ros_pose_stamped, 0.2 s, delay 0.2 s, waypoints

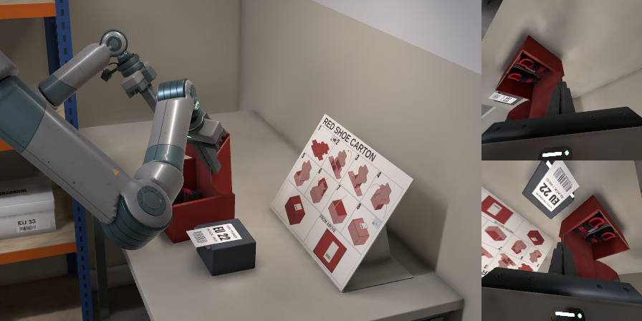R 654 -170 213, 51 22 -83, -45 89 -4, 2. L 699 142 214, 42 -36 -83, 70 71 5, 2. Base. Camera -131 -1405 898, 52 75 -42, 83 -56 3
right_pose: {position: {x: 0.6536, y: -0.1703, z: 0.2125}, orientation: {x: -0.228, y: 0.930, z: 0.048, w: 0.284}}
right_gripper: {position: 0.0017}
left_pose: {position: {x: 0.6994, y: 0.1422, z: 0.2139}, orientation: {x: 0.371, y: 0.883, z: -0.089, w: 0.274}}
left_gripper: {position: 0.0017}
base: {forward: 0.0000, left: 0.0000, turn_left: 0.000}

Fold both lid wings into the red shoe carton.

right_pose: {position: {x: 0.6394, y: -0.1321, z: 0.2072}, orientation: {x: 0.008, y: 0.948, z: -0.005, w: 0.317}}
right_gripper: {position: 0.0000}
left_pose: {position: {x: 0.6764, y: 0.1106, z: 0.2077}, orientation: {x: 0.140, y: 0.938, z: -0.040, w: 0.314}}
left_gripper: {position: 0.0001}
base: {forward: 0.0007, left: 0.0001, turn_left: 0.000}
